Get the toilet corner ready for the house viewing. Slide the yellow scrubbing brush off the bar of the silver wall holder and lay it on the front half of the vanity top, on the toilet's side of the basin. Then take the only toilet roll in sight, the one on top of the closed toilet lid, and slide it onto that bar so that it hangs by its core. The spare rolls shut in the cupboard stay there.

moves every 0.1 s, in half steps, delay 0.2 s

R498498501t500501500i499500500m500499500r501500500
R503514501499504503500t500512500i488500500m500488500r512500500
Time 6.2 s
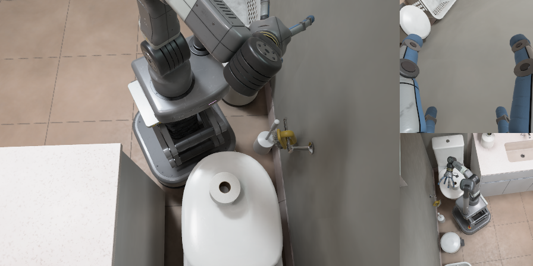C570 R531620355533555577590458491126t500427623i572500623m500572623r428500623e471590366

R511538501496508508500
R519562500493512511500t500511499i489500499m500489499r510500499
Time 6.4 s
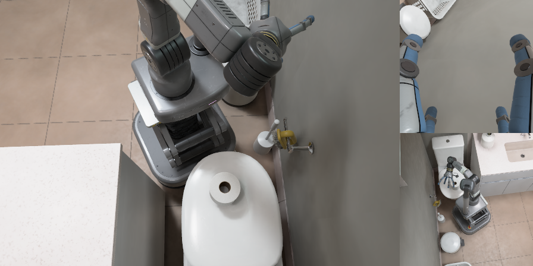C570 R531621355533555577590458490126t500428623i572500623m500572623r428500623e471590366

R527582498490516514500t500507499i490500499m500490499r510500499
R528594497487520517500t500506500i489500500m500489500r511500500
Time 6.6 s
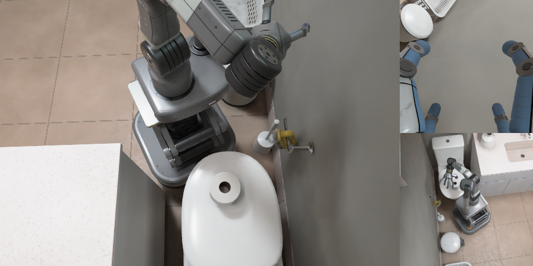C570 R533626355534557574591461488110t500438624i562500624m500562624r438500624e471590366

R530598496487520519500t500505500i488500500m500488500r512500500
R531600498487522519500t500505500i488500500m500488500r512500500
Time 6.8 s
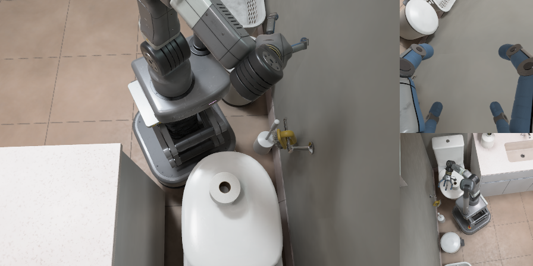C570 R536636354536562570592466483100t500442623i556500623m500556623r443500623e472591366

R530600496487522519500t500506500i489500500m500489500r512500500
R528600497487522517500t500508500i495500500m500495500r505500500
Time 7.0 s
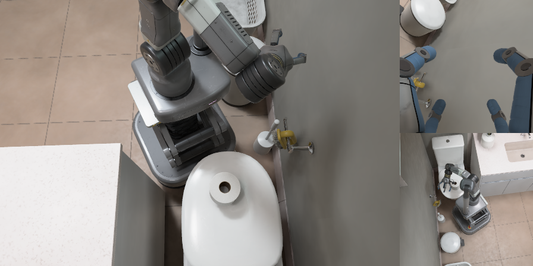C570 R540647354536568564593472477090t500445623i549500623m500549623r450500623e473591365

R528600497487524517500t500509500i495500500m500495500r505500500
R527600498487524517500t500509500
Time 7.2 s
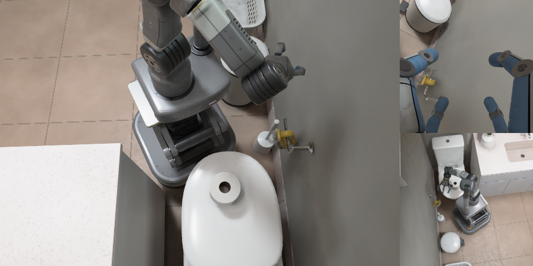C570 R543656353536572560593476472083t500448623i544500623m500544623r455500623e476591363

R527600498486522515500t500501500i492500499m500492499r508500499
R527602500486520515500t500512498i478500495m500478495r522500495
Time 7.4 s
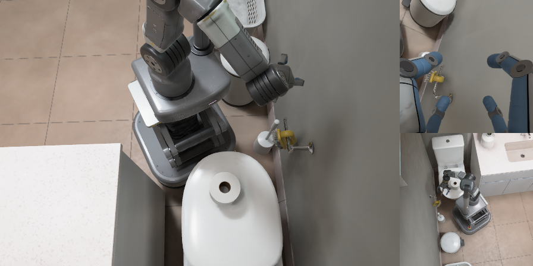C570 R547667353536576553592480465075t500453623i542500623m500542623r458500623e479592362

R525600500486520515500t500506499i493500499m500493499r507500499
R525600500484522516500t500502500i506500501m500506501r494500501
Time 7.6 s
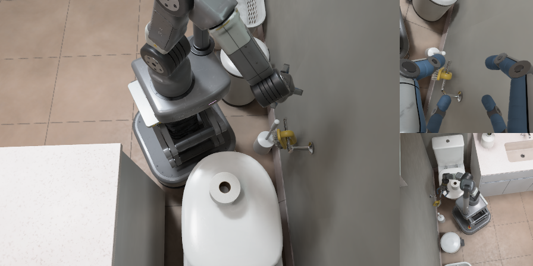C570 R551682352535582545589485457067t500457623i537500623m500537623r462500623e484593359

R523602501482522516500
R521600501482522514500
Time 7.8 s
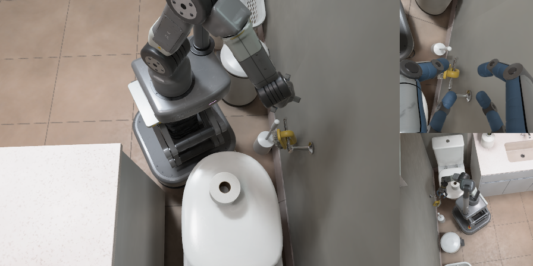C570 R553690352534585540587487453051t500463622i527500621m500527621r472500621e491596357

R522600503481524512500
R520596504480524511500
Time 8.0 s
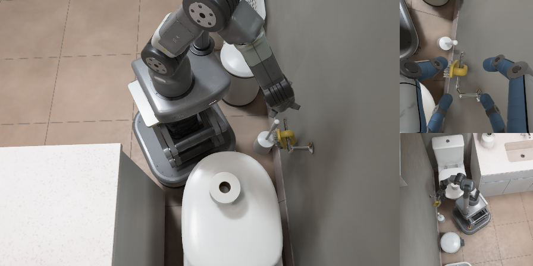C570 R557705352530590530583490445063t500461623i537500623m500537623r463500623e498600355

R516592503482520508500
R513574502487514504500
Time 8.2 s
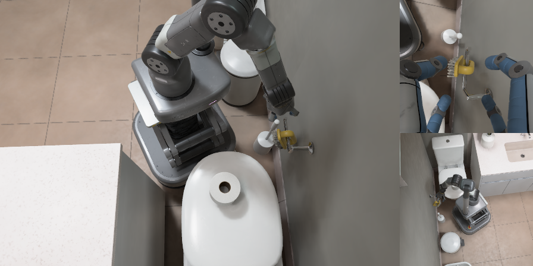C570 R560717353528594521578490438066t500460623i539500623m500539623r461500623e506604355

R509556501492508502500
R504532501
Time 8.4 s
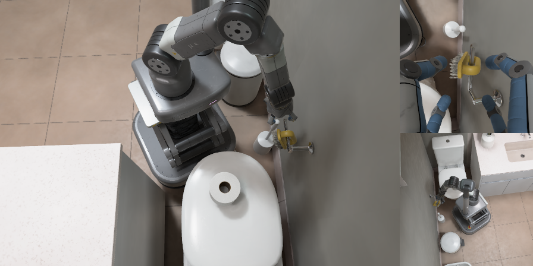C570 R561727353527595513574489434066t500460623i540500623m500540623r460500623e514610356

hold
hold
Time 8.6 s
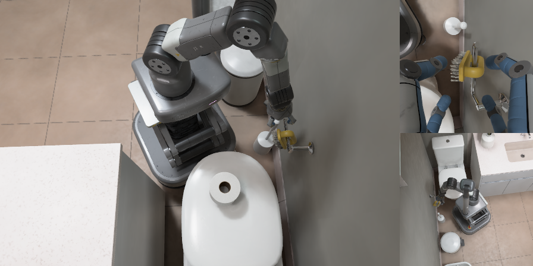C570 R562732353526596511573488432066t500460623i540500623m500540623r460500623e518615356

hold
hold
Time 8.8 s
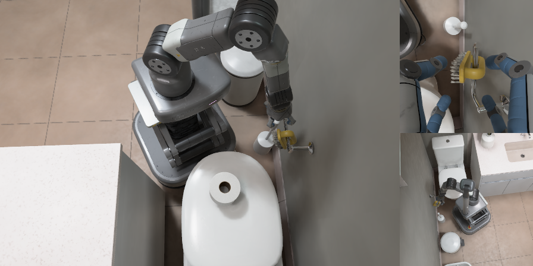C570 R563733353526596511572488432066t500460623i540500623m500540623r460500623e519616356

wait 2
R499496503
hold
R498496501
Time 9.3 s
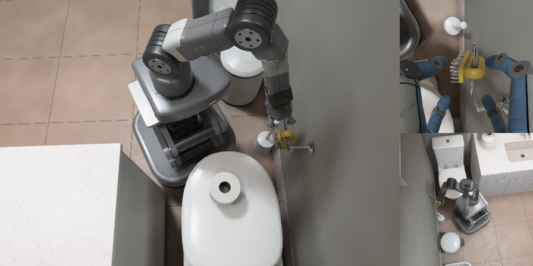C570 R563733353527596511572488432066t500460623i540500623m500540623r460500623e519616356

hold
hold
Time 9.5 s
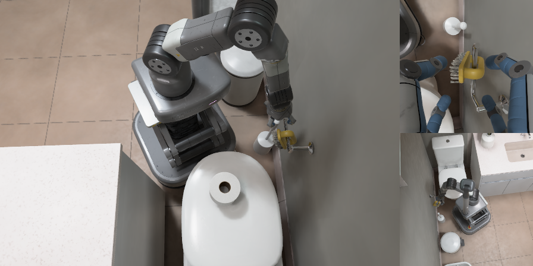C570 R563733353527596511573488432066t500460623i540500623m500540623r460500623e519616356

Rt500487500r487500500
Rt500481500r483500500
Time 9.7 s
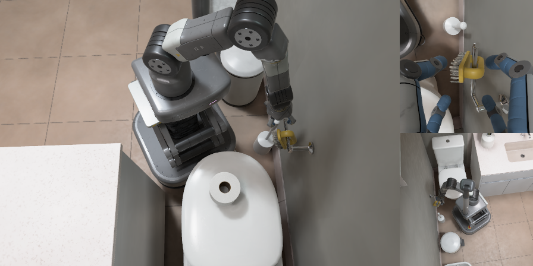C570 R563732353527596511573488432066t500460623i540500623m500540623r460500623e519616356

Rt500483500r484500500
Rt500490500r489500500
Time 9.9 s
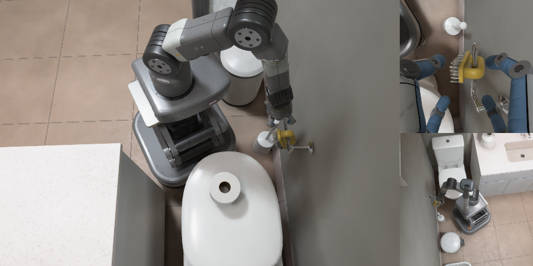C570 R563732353527596511573488432072t500454623i540500623m500540623r455500624e519616356

hold
hold
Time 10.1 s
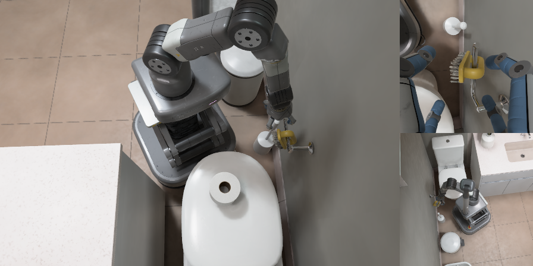C570 R563732353527596511573488432082t500444623i540500623m500540623r446500624e519616356

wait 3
R516510510503500503500
R535526516505500509500
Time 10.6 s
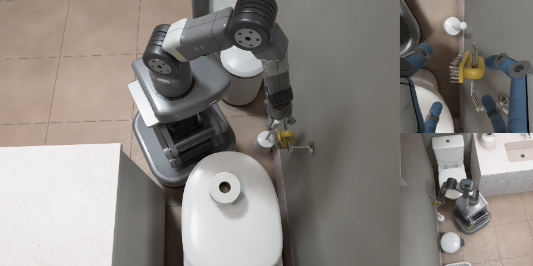C570 R563732353527596511573488432086t500440623i540500623m500540623r441500624e519616356

R542540514501502516500
R541550504495506523500
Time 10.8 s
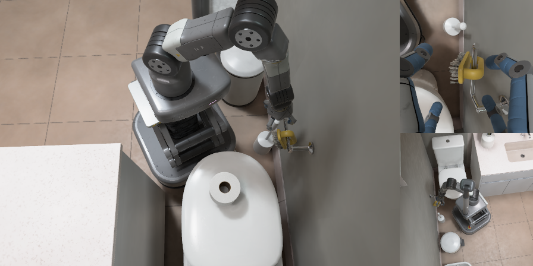C570 R564733354526596512573489432086t500440623i540500623m500540623r441500624e520617356

R536550488486510521500
R530546476478510516500
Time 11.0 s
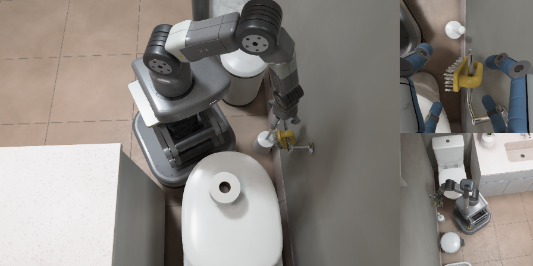C570 R569738355519597513573494432086t500440623i540500623m500540623r441500624e525623357

R526542469476510510500
R522540470478510505500
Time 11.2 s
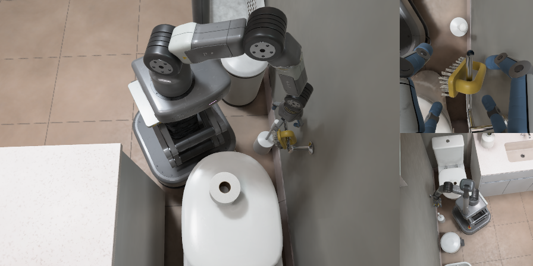C570 R572743355512599509572498430086t500440623i540500623m500540623r441500624e529630359

R515540476484508503500
R512540484490504501500
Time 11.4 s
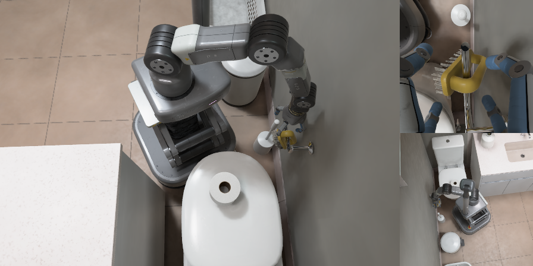C570 R575749350506600498569494427086t500440623i540500623m500540623r441500624e532637360

R507536489
R502532493
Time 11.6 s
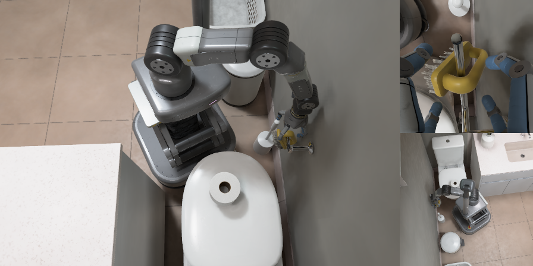C570 R577754347504600491566490426086t500440623i540500623m500540623r441500624e534643360

R500530494499500498500
R501528496
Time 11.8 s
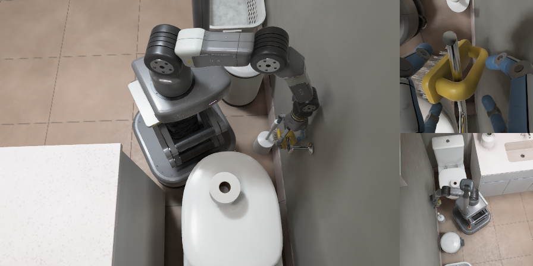C570 R578758346504599489566489425086t500440623i540500623m500540623r441500624e535647360

R501516497
hold
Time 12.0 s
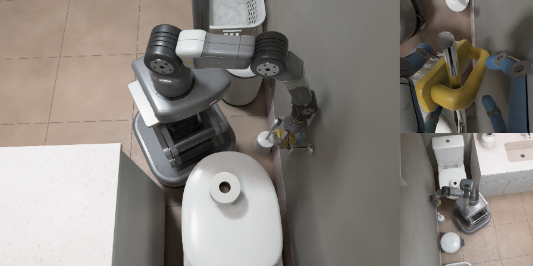C570 R579762345504599489566489425086t500440623i540500623m500540623r441500624e535651360

hold
hold
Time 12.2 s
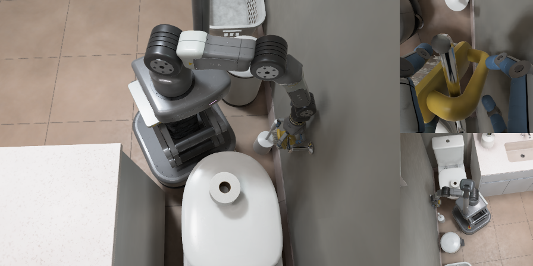C570 R579764345505599489566489426086t500440623i540500623m500540623r441500624e535653359

R494500494497498499500
R488504489497496497500
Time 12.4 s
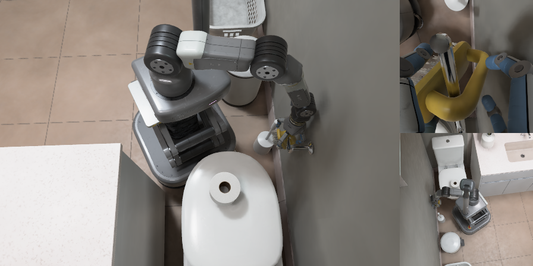C570 R579764345505599489566489426086t500440623i540500623m500540623r441500624e535653359

R491502492497496497500
hold
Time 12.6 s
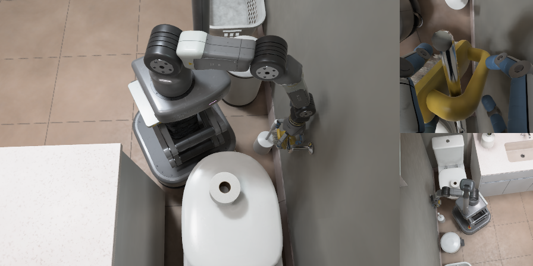C570 R578765344506599488566487426086t500440623i540500623m500540623r441500624e535653359

hold
Rt500511500i490500500m500492500r508500500
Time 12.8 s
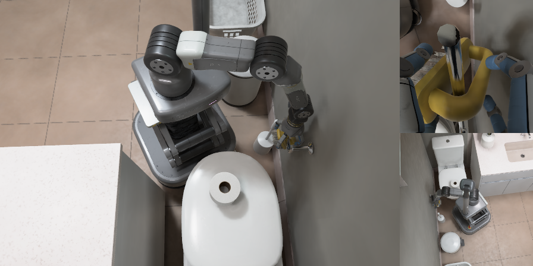C570 R578765343507599487567486427086t500440623i540500623m500540623r441500624e535653359

Rt500522500i491500502m500491502r517500501
Ri491500502m500491502r517500501
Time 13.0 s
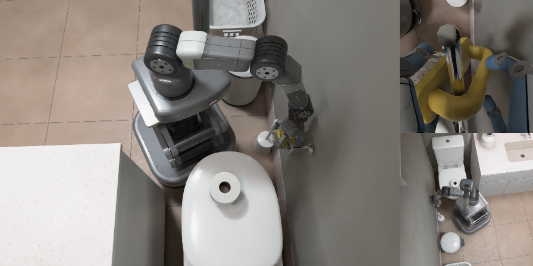C570 R578765343507599487567486427086t500440623i540500623m500540623r441500624e535652359

Ri491500501m500491501r514500500
Rt500509499i488500499m500488499r512500498
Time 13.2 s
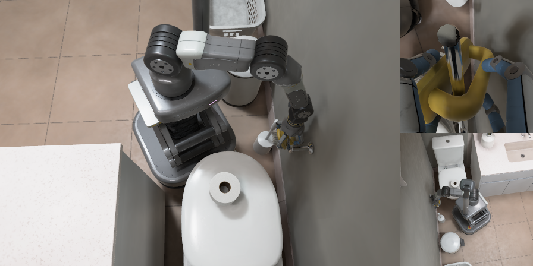C570 R578765343507599487567486427072t500450624i534500624m500535624r447500624e535652359

Rt500511498i488500498m500488498r515500498
Rt500513497i487500497
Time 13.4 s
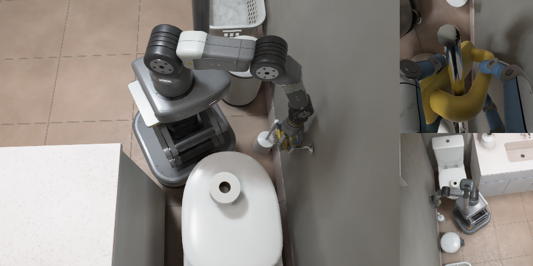C570 R578765343507599487567486427059t500458624i530500625m500531625r453500625e535652359

Rt500515497i486500496m500487497
Rt500516496
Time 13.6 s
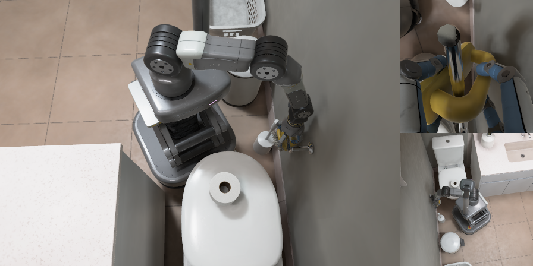C570 R578765343507599487567486427052t500460623i526500625m500525625r454500624e535652359

Rt500517496i488500496
Rm500487496
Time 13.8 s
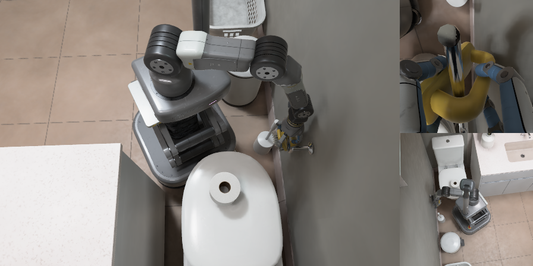C570 R578765343507599487567486427051t500461623i524500625m500525625r453500624e535652359

hold
R499494503
R496478514
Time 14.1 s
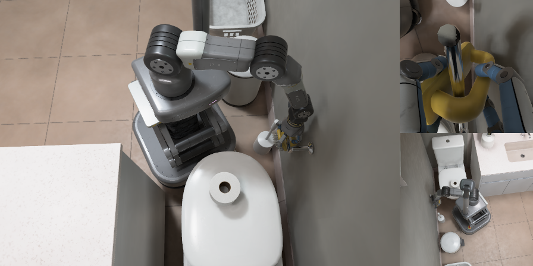C570 R578765343507599487567486427051t500461623i524500625m500525625r453500624e535652359

R492464528
R491462549
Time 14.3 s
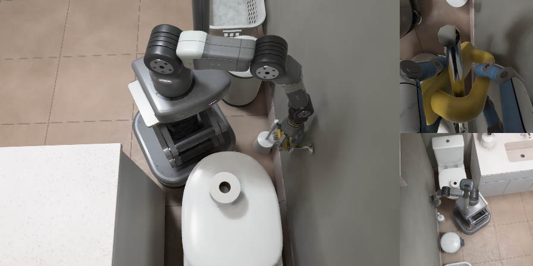C570 R578764344507599487567486427051t500461623i524500625m500525625r453500624e535652359

R490466566
R491472576
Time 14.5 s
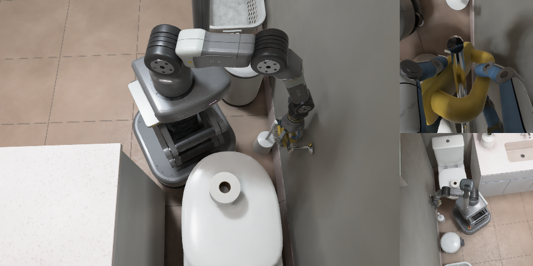C570 R577760347507599487567486427051t500461623i524500625m500525625r453500624e535648361

R492476580
R492474580
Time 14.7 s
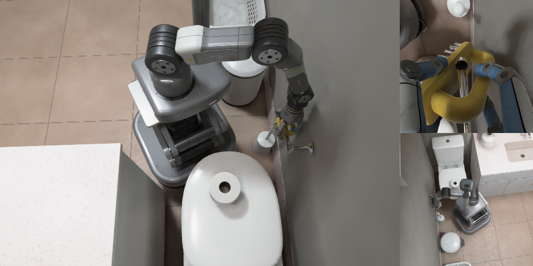C570 R576758353507599487567486427051t500461623i524500625m500525625r453500624e535644365

R492466574
R488442552
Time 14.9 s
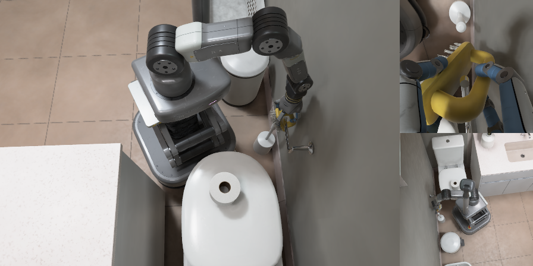C570 R576755364507599487567486427051t500461623i524500625m500525625r453500624e534642371

R484416528
R483406512
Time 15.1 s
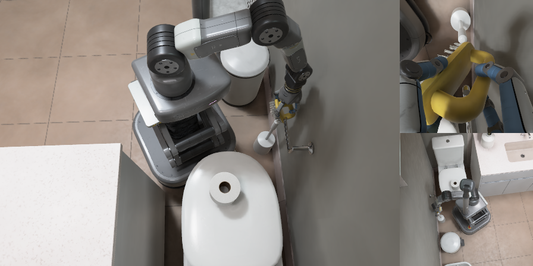C570 R575752370507599487567486427051t500461623i524500625m500525625r453500624e533639376

R482412504
R487430500
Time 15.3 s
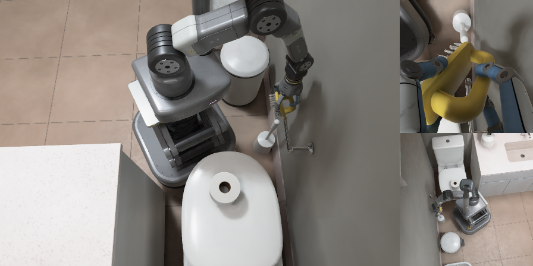C570 R573741374507599487567486427051t500461623i524500625m500525625r453500624e530631378

R492448501
R494472500
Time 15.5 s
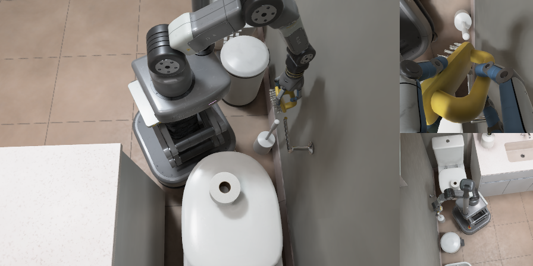C570 R572732374507599487567486427051t500461623i524500625m500525625r453500624e526623378

hold
hold
